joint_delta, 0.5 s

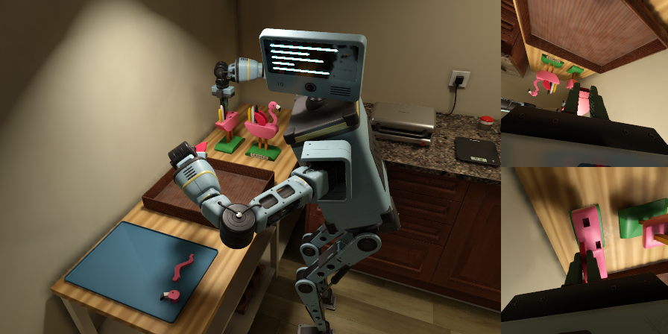R joints 130 49 -104 62 -81 93 115, 598 -449 225, -1 -1 -100, -97 22 0, 9. L joints 106 57 -68 104 117 -63 -36, 519 168 291, 15 -75 -64, 98 19 1, 18. Torso joints 427. Base. Camera 45 1178 1010, 21 -80 -56, -97 -23 -3

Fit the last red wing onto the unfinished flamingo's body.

R491502500504498491502491 L500500500500500500500482
